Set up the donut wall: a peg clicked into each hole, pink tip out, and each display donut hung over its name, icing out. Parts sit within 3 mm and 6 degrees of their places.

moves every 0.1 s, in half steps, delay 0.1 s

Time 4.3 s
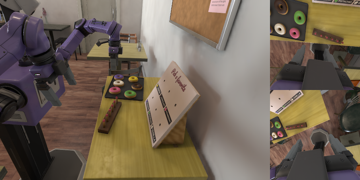C530 R446575365523595520481524405094e389569304 L476595473500600501494501400065e418548536

R492498371515512484500e450594473 L482574378e550494434
R491498378514512486500 L480576378498502499495e552496426
R492498391513512488500 L482574378e551500417
R494498409510510491500 L482576378498502499495e551504411
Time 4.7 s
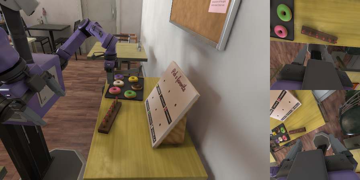C530 R445575343532591527478535409094e380586299 L472608452500600501494501400055e427547525

R495498433507506492500 L482574378e549508406
R496498457504504495500 L482574378497500501495e547512400
R498500478 L483576381e542518396
L483576387498500499495e538524397
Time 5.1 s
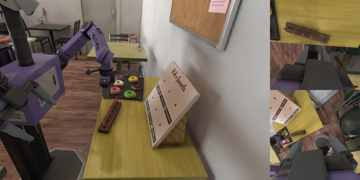C530 R444575332537588530476541412094e376593298 L469620432500600501493501400045e435547509

R501500498 L488578411e531528418
L492576441e526530441
L497562471
L500546489
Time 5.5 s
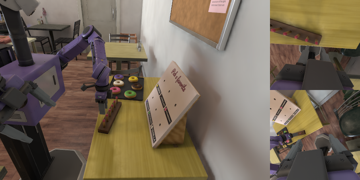C530 R444575331538588530476540412094e376594298 L467633418500600501493501400040e441552494

L501524498
L500512500500500500497
hold
L500500500
